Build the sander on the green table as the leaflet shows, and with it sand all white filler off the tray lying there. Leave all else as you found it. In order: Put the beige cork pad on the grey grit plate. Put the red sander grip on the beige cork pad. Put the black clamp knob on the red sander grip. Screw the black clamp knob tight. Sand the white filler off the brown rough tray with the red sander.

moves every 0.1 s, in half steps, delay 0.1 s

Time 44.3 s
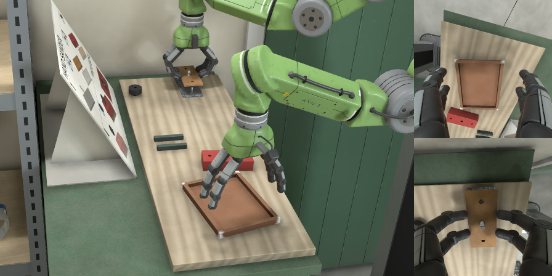C531 R502709666500600500597500523044t518468632i518528630m482529630r482470631e576651646 L530695519500600500410500457126t518574647i518426647m482426647r482574647e603652536

hold
hold
hold
R502508499
R502518499
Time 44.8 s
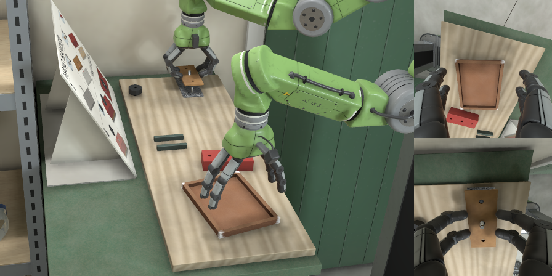C531 R502709667500600500597500523044t518468632i518528630m482529630r482470631e576651646 L530695519500600500410500457126t518574647i518426647m482426647r482574647e603652536

R502522499
R502522499
R502522499
R502522499
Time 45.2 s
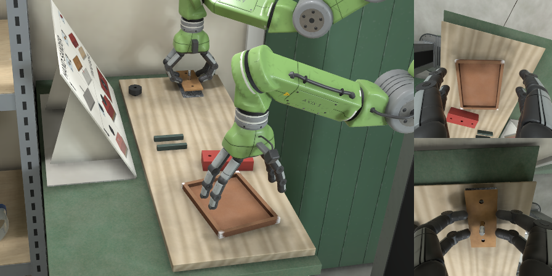C531 R502713666500600500597500523044t518468632i518528630m482529630r482470631e576653646 L530695519500600500410500457126t518574647i518426647m482426647r482574647e603652536

R500512500
R502504499
hold
hold
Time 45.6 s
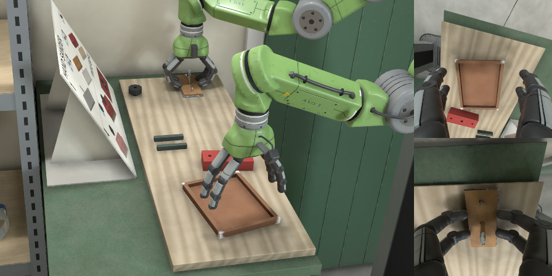C531 R502716667500600500597500523044t518469631i518529631m482529630r482470630e576653646 L531695519500600500410500457126t518574647i518426647m482426647r482574647e603652536

R502500499i500497499m500496499r500504499
R502498499t500501500i500499500m500499500r500501500
Rt500499501i500501500m500501500r500499500
R504496498r500498500
R504494500t500498503i500502500m500503500r500497501
R503488501t500497505i500503501m500503502r500497503
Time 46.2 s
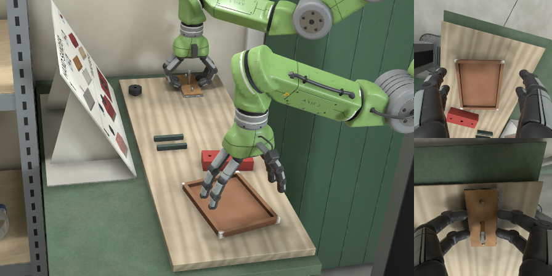C531 R502715666500600500597500523045t518468632i518529631m482530630r482469631e576653645 L530695519500600500410500457126t518574647i518426647m482426647r482574647e603652536

R502462499t500496505i500507506m500506506r500495506
R502432499t500498502
R500416500t500499500
R502420499m500501501
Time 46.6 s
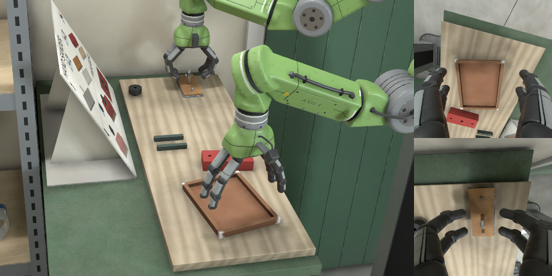C531 R502706667499600500597500523056t518464637i518536636m482536636r482463636e577652645 L530695519500600500410500457126t518574647i518426647m482426647r482574647e603652536

R502446499
hold
hold
hold
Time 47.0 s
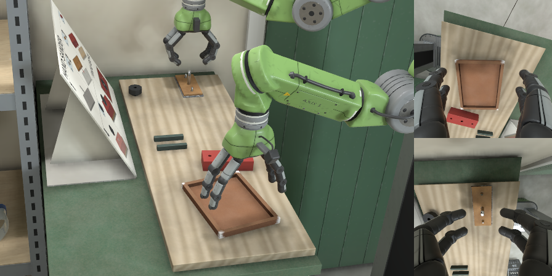C531 R502697666500600500597500523056t518464637i518537637m482536636r482463637e576648646 L530695519500600500410500457126t518574647i518426647m482426647r482574647e603652536

hold
Rt500499500
Rt500494504i500505504m500505504r500495504
Rt500482509i500517509m500517509r500484509
R502498499t500474510i500529510m500529510r500471510
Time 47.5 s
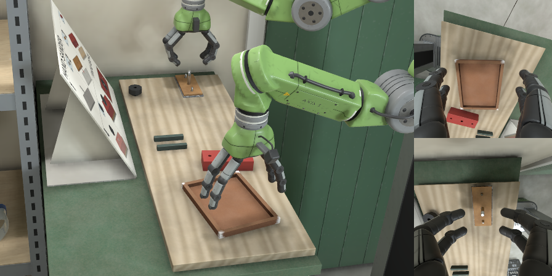C531 R502697667500600500597500523063t518460639i518540639m482539639r482460639e575648646 L530695519500600500410500457126t518574647i518426647m482426647r482574647e603652536

Rt500473506i500526506m500527506r500473506
Ri500520501m500521501r500479501
Rt500489499
hold
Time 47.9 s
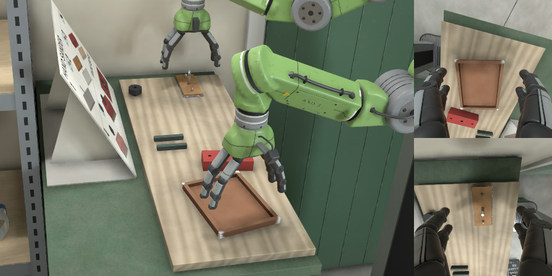C531 R502697666500600500597500523125t518430647i518571647m482572646r482428647e575648646 L530695519500600500410500457126t518574647i518426647m482426647r482574647e603652536

hold
hold
R512498459500482500500t500509500i500495500m500494500r500505500
R522498418500466500500t500513500i500489500m500489500r500511500
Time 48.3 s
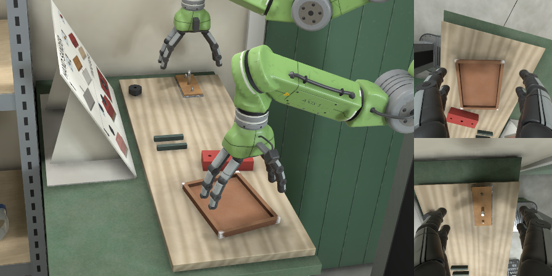C531 R502697666500600500597500523126t518426646i518574646m482574646r482426646e575648646 L530695519500600500410500457126t518574647i518426647m482426647r482574647e603652536

R528498397500456500500t500512500i500488500m500487500r500512500
R528498396500456500500t500508500i500488500m500488500r500511500
R526498396500456500500t500506500i500488500m500488500r500511500
R527500398497456499500i500488500m500487500r500512500
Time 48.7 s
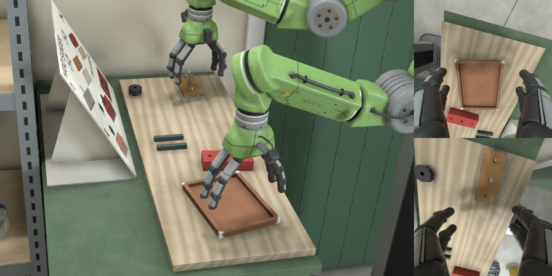C531 R507697645500600501586500552101t518441647i518559647m482559646r482440647e582649640 L531695519500600500410500457126t518574647i518426647m482426647r482574647e603652536

R526500401497454499500t500504500i500488500m500488500r500511500
R526500401497454499500t500506500i500488500m500488500r500512500
R526498401497456499500t500508500i500489500m500495500r500512500
R527498398497456499500t500509500i500495500m500495500r500505500
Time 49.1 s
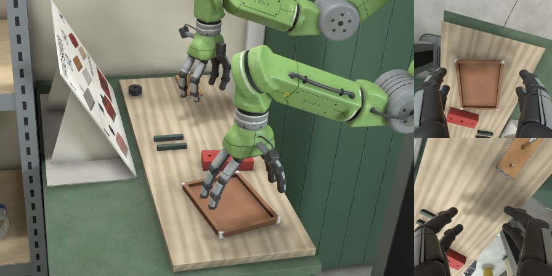C531 R512697624500600500564500576080t518448647i518544647m482544646r482454647e587649636 L530695519500600500410500457126t518574647i518426647m482426647r482574647e603652536

R527500398500456500500t500509500i500496500m500495500r500505500
R527500398498456501500t500509500r500503500
R526498401497456499500t500501500i500492499m500493500r500507499
R526498401497456499500t500513498i500476495m500476495r500525495
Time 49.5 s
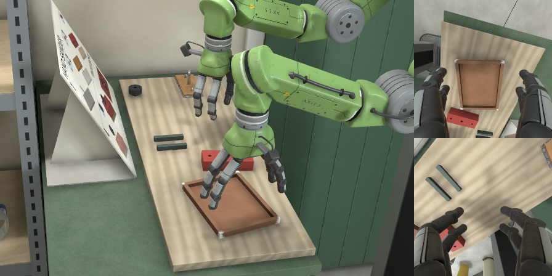C531 R517697603500600501537499593064t518459647i518539647m482539646r482461647e588649632 L530695519500600500410500457126t518574647i518426647m482426647r482574647e603652536

R526498401497456499500t500501500i500499500m500498500r500502500
R526500401498456501500t500501500i500507501m500506501r500494501
R527500400498456501500
R525498405497458499500
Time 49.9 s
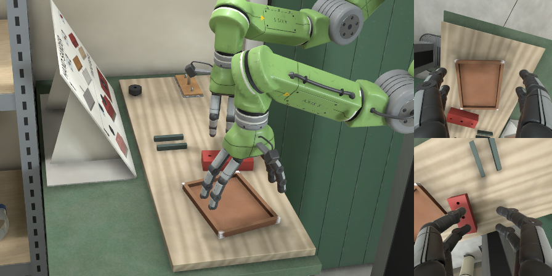C531 R523698583500600501506499600056t518462647i518535646m482535646r482466646e586648626 L530695519500600500410500457126t518574647i518426647m482426647r482574647e603652536

R515496441497474499500
R505498478
hold
R502500504498500501500
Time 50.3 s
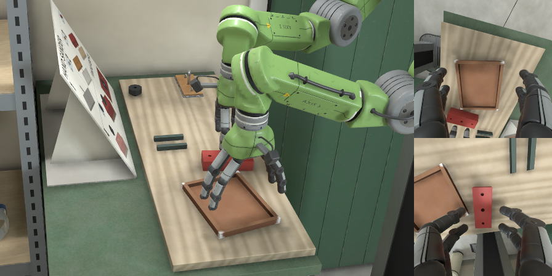C531 R525697572500600500490500600060t518461647i518538646m482538647r482462647e583647621 L530696518500600500410500457126t518574647i518426647m482426647r482574647e603652536

hold
hold
hold
hold
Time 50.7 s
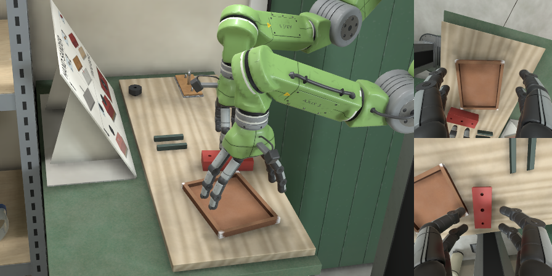C531 R525697572500600500490500600060t518461647i518538646m482538647r482462647e584647621 L531695519500600500410500457126t518574647i518426647m482426647r482574647e603652536

hold
hold
R500500504
hold
hold
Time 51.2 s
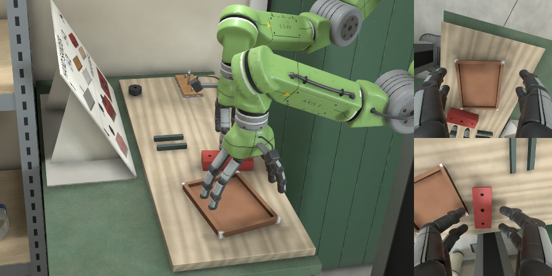C531 R525698572500600500490500600060t518461647i518538646m482538647r482462647e584647621 L530695518500600500410500457126t518574647i518426647m482426647r482574647e603652536

hold
R512520501
R521542502500502500500
R521550502
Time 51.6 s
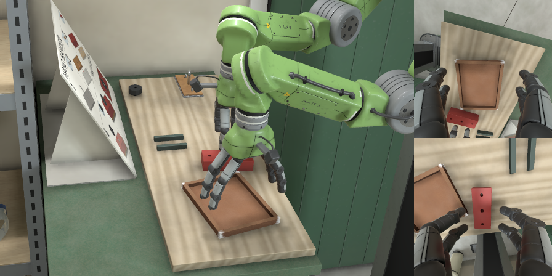C531 R525699572500600500490500600060t518461647i518538646m482538647r482462647e584648621 L530695518500600500410500457126t518574647i518426647m482426647r482574647e603652536

R513540501
R509534500
R505528502
R503516501
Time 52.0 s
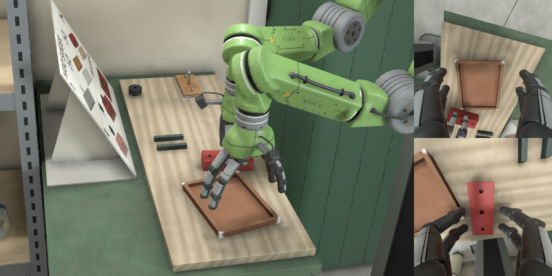C531 R528708572500600500491500600060t518461647i518538646m482538647r482462647e586651623 L531695519500600500410500457126t518574647i518426647m482426647r482574647e603652536

R501504502
hold
hold
Rt500505500i500495500m500495500r500505500
hold
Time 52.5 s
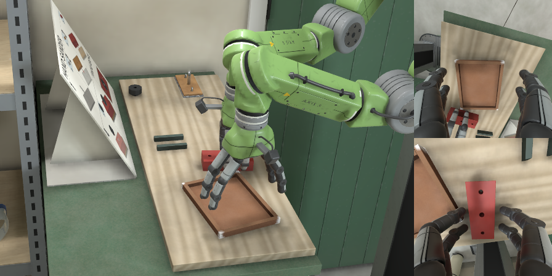C531 R528710572500600500491500600060t518461647i518538646m482538647r482462647e587652623 L530695518500600500410500457126t518574647i518426647m482426647r482574647e603652536

Rt500505500i500495500m500495500r500505500
Rt500505500i500495500m500495500r500505500
Rt500505500i500495500m500495500r500505500
Rt500505500i500495500m500495500r500505500
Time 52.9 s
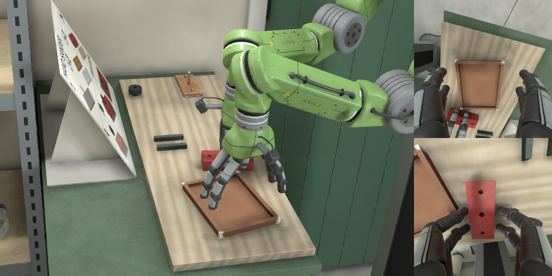C531 R528710572500600500491500600049t518467647i518533646m482533647r482467647e587652623 L530695518500600500410500457126t518574647i518426647m482426647r482574647e603652536

Rt500505500i500495500m500495500r500505500
Rt500501500i500499500m500498500r500501500
Rt500514496i500480494m500479494r500520494
Rt500527489i500462483m500461482r500538483
Rt500536483i500451473m500451472r500549473
Rm500452473
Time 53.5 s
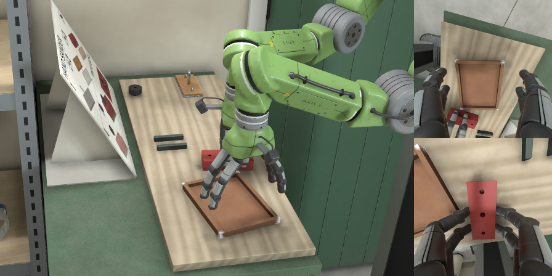C531 R528710572500600500491500600039t518472646i518528646m482528646r482472646e587652623 L530695518500600500410500457126t518574647i518426647m482426647r482574647e603652536

hold
Ri500453474
R501484502
R501460502
R500444504
R500442509
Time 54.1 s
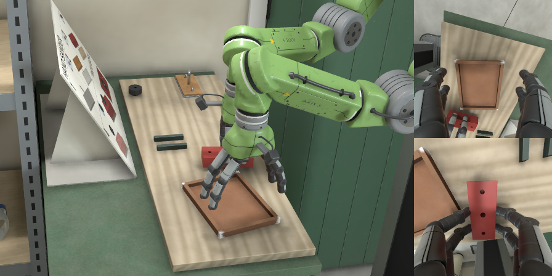C531 R528707573500600500491500600039t518473646i518528646m482528646r482473646e587651623 L530695518500600500410500457126t518574647i518426647m482426647r482574647e603652536

R494452527500510500500
R485464550502530499500
R480480577502546499500
R475490595500554500500
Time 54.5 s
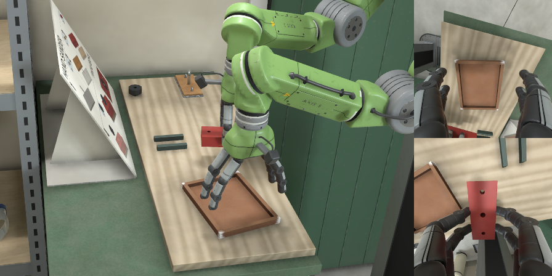C531 R527697578500600500500500600039t518473646i518528646m482528646r482473646e587648625 L531695518500600500410500457126t518574647i518426647m482426647r482574647e603652536

R472498604500558500500
R471498605502558499500
R471500605502558499500
R469500606503558501500
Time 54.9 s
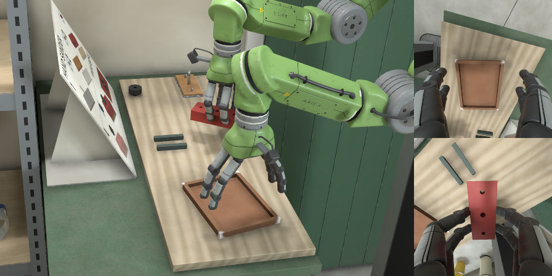C531 R521696598500600499539501592039t518473646i518528646m482528646r482473646e589649631 L530695519500600500410500457126t518574647i518426647m482426647r482574647e603652536

R471500605503558501500
R471498607503558501500
R471498605502558499500
R471498605502558499500
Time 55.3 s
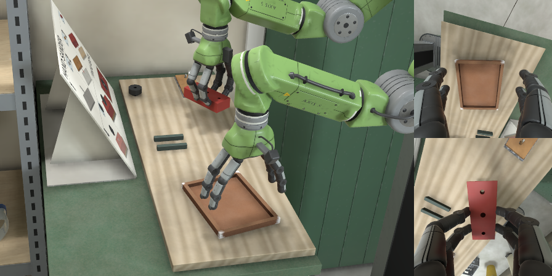C531 R514696620500600499573500569038t518473646i518528646m482528646r482473646e588650635 L530695519500600500410500457126t518574647i518426647m482426647r482574647e603652536

R471500605503558501500
R471500605503558501500
R476498583503546501500
R488498542503524501500
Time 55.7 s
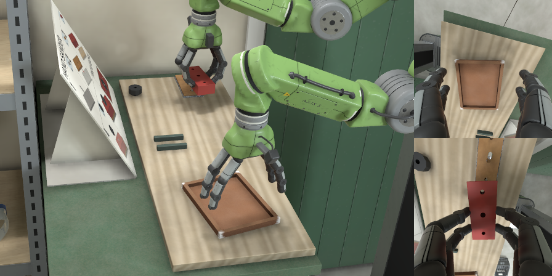C531 R508696641500600499594500533038t518473646i518528646m482528646r482473646e583650639 L530695519500600500410500457126t518574647i518426647m482426647r482574647e603652536

R499498512
hold
hold
hold
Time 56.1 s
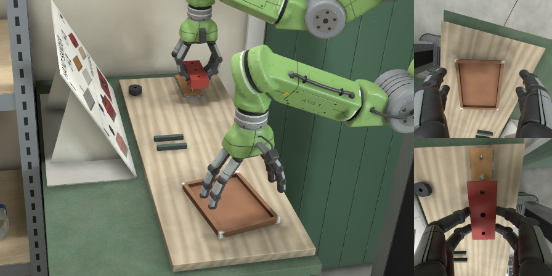C531 R506696647500600500597500523038t518473646i518528646m482528646r482473646e582650640 L530695519500600500410500457126t518574647i518426647m482426647r482574647e603652536

hold
hold
hold
hold
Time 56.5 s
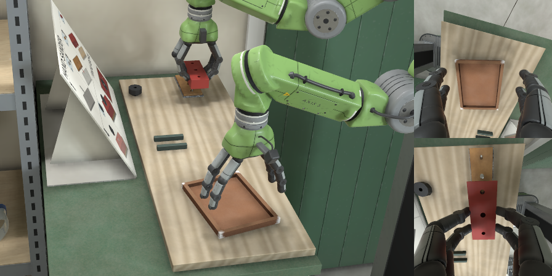C531 R506696647500600500597500523038t518473646i518528646m482528646r482473646e582650640 L530695519500600500410500457126t518574647i518426647m482426647r482574647e603652536

hold
hold
R504496498
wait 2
R502498499
hold
R501498502
R498500521
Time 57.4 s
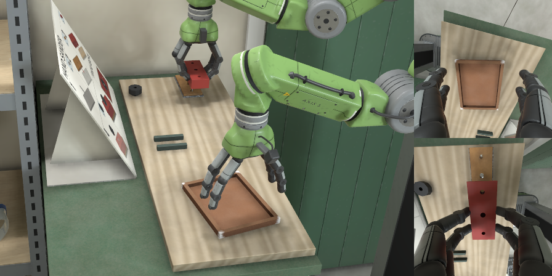C531 R506696647500600500597500523038t518473646i518528646m482528646r482473646e582650640 L530695519500600500410500457126t518574647i518426647m482426647r482574647e603652536

R494502540
R490504551
R489502553
R489500553500498500500
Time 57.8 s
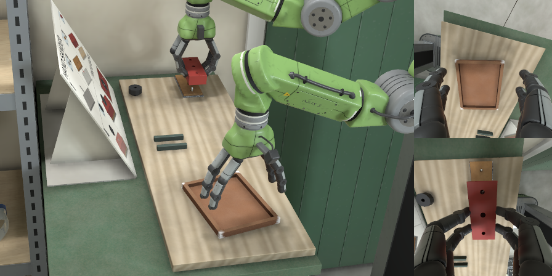C531 R505697655500600500597500523038t518473646i518528646m482528646r482473646e580649642 L530695519500600500410500457126t518574647i518426647m482426647r482574647e603652536

R491502548
R496500530
hold
hold
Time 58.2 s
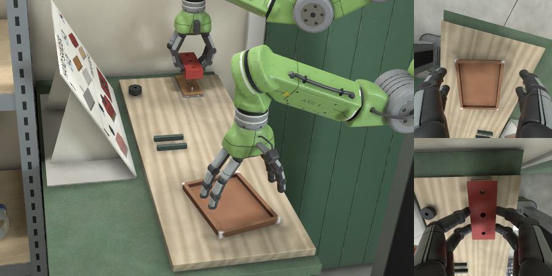C531 R503698663501600500597499524038t518473646i518528646m482528646r482473646e576648645 L530695519500600500410500457126t518574647i518426647m482426647r482574647e603652536

hold
hold
hold
R502502499
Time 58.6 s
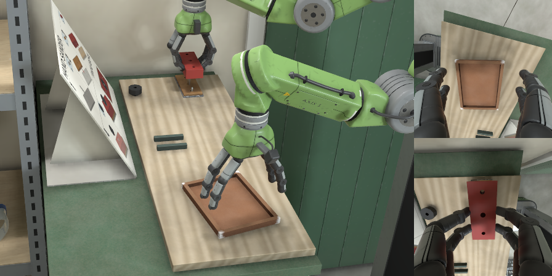C531 R503697663500600500597500524038t518473646i518528646m482528646r482473646e576648645 L530695519500600500410500457126t518574647i518426647m482426647r482574647e603652536

R502506499
R502508499502500499500
R502506499
hold
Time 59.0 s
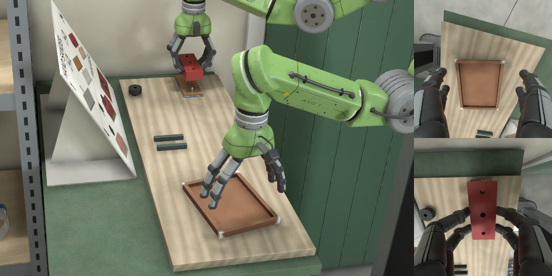C531 R503699663501600501597499524038t518473646i518528646m482528646r482473646e576649645 L530695519500600500410500457126t518574647i518426647m482426647r482574647e603652536

R502500499
hold
R503498501
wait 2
R502504499
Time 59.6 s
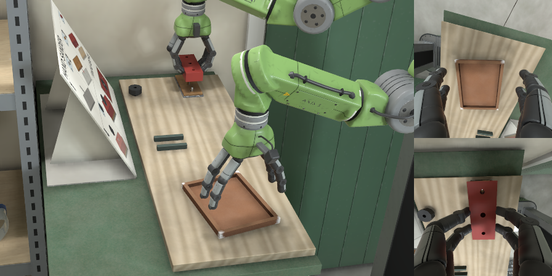C531 R503699663501600501597499524038t518473646i518528646m482528646r482473646e576649645 L530695519500600500410500457126t518574647i518426647m482426647r482574647e603652536

R502510499501500502500
R502514499
R504512498
hold
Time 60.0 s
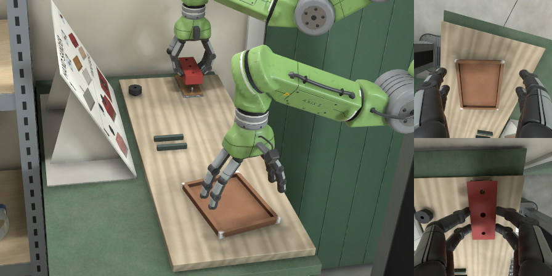C531 R503702663500600501597499524038t518473646i518528646m482528646r482473646e577650644 L530695519500600500410500457126t518574647i518426647m482426647r482574647e603652536

R504504500
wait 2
R504502498500498500500
R504498498
R504498500
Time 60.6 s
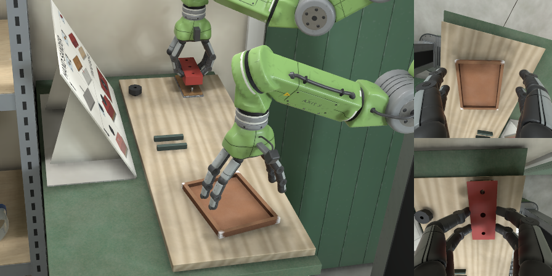C531 R503702663500600501597500524038t519473646i518528646m482528646r482473646e577650644 L530695519500600500410500457126t518574647i518426647m482426647r482574647e603652536

hold
R503498503
R501498502500502500500
R500498500500504500500
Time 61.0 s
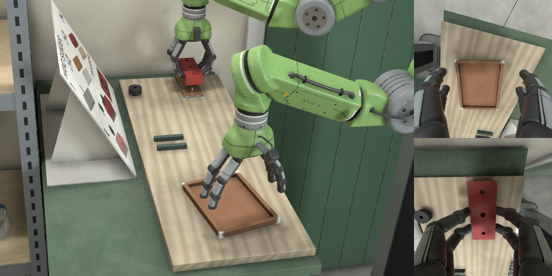C531 R503702663500600501597500525038t519473646i518528646m482528646r482473646e577650644 L530695519500600500410500457126t518574647i518426647m482426647r482574647e603652536

R499498498
R501498497
R503498497
R504500498500498500500
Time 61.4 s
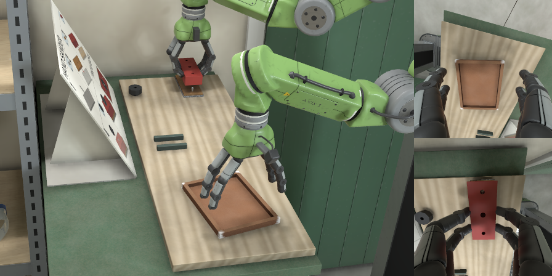C531 R502702663500600501597500523038t519473646i518528646m482528646r482473646e577650644 L530695519500600500410500457126t518574647i518426647m482426647r482574647e603652536

R504502500
hold
hold
hold
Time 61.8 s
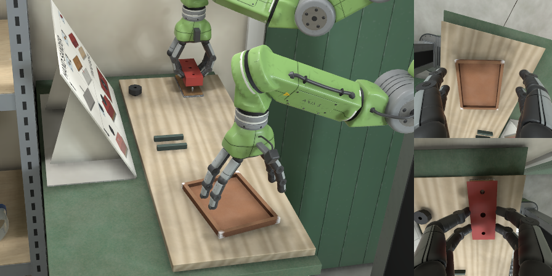C531 R503703663500600501597500524038t519473646i518528646m482528646r482473646e577651644 L530695519500600500410500457126t518574647i518426647m482426647r482574647e603652536

R502506499
R502512499
R502516499
R502518499
R501518502
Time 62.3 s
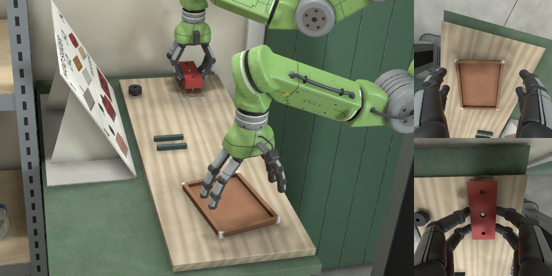C531 R503705663500600501597500524038t519473646i518528646m482528646r482473646e577651644 L530695519500600500410500457126t518574647i518426647m482426647r482574647e603652536

R503516501
R502508499
hold
hold
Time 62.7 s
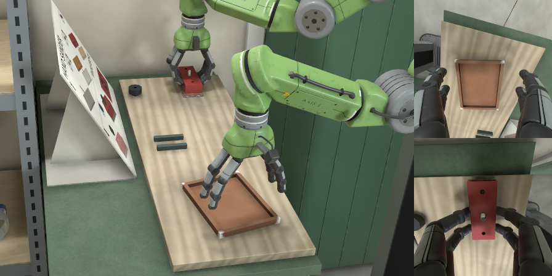C531 R503708663500600501597500524038t519473646i518528646m482528646r482473646e577652644 L530695519500600500410500457126t518574647i518426647m482426647r482574647e603652536

Rt500518494i500473491m500473491r500526491
Rt500501500i500499500m500499500r500501500
Rt500499500i500501500m500501500r500499500
Rt500499500i500501500m500501500r500499500
Rt500499500i500501500m500501500r500499500
Rt500498500i500501500m500501500r500498500
R503500501t500494500i500505500m500506500r500494500
Rt500494500i500506500r500494500
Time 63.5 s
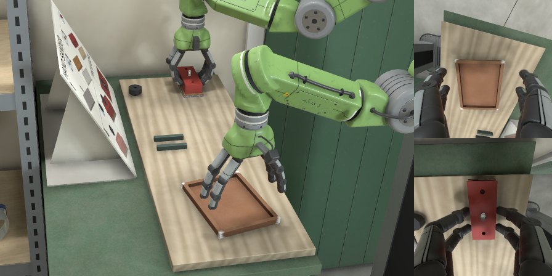C531 R503708663500600501597500524045t519470646i518531646m482531646r482470646e577652644 L530695519500600500410500457126t518574647i518426647m482426647r482574647e603652536

Ri500504500m500504500
R502498499
R502486499
R502466499
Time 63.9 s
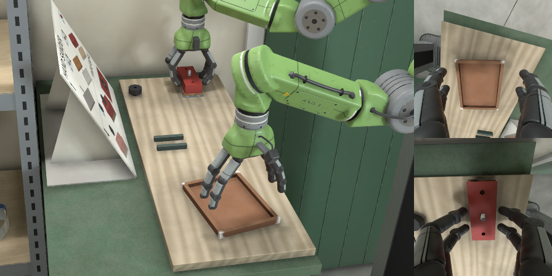C531 R503709663500600501597500524055t519464646i518536646m482536646r482464646e577652644 L530695519500600500410500457126t518574647i518426647m482426647r482574647e603652536

R491452495498492501500
R472450491497478499500
R444462483499460498500
R418480478500442500500
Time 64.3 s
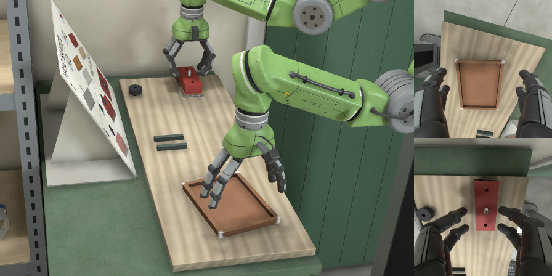C531 R500701662500600500595500530055t519464646i518536646m482536646r482464646e575649645 L531695519500600500410500457126t518574647i518426647m482426647r482574647e603652536

R404494473500432500500t500505500i500495500m500495500r500505500
R399498471498428501500t500510500r500510500
R404500471499432503500t500504500m500495500r500504500
R413506473499438503500t500504500i500496500m500495500r500504500
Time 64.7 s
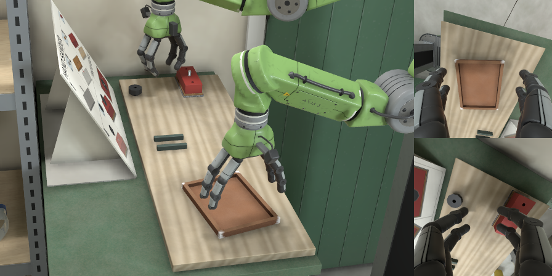C531 R481699657502600500572499569048t519469646i518533646m482533646r482468646e557641645 L530695519500600500410500457126t518574647i518426647m482426647r482574647e603652536

R438506480499454503500t500503500i500496500m500495500r500503500
R472502491500476504500i500496500
Rt500503499i500495499m500495499r500505499
Rt500512497i500482495m500482495r500518495
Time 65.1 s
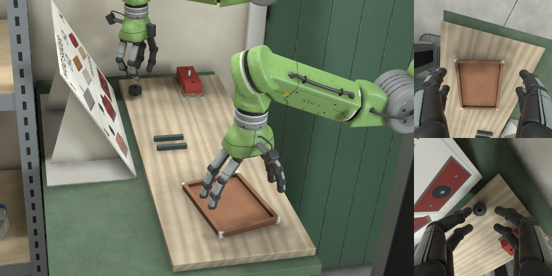C531 R468700653501600500546499589038t519473646i518528646m482528646r482473646e544633644 L530696519500600500410500457126t518574647i518426647m482426647r482574647e603652536

Rt500501500i500497500m500497500r500503500
Rt500497502i500503502m500504502r500496502
Rm500509503r500491503
Rt500497501m500505501
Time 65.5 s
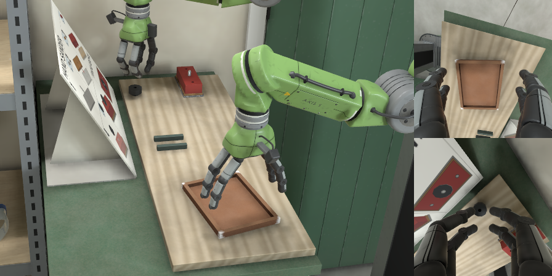C531 R468700653500600500546500589028t519477646i518521645m482521646r482479645e545634644 L531695519500600500410500457126t518574647i518426647m482426647r482574647e603652536

R502498499
R501510497500502500500i500501500
R497530493500504500500
R494542492500506500500
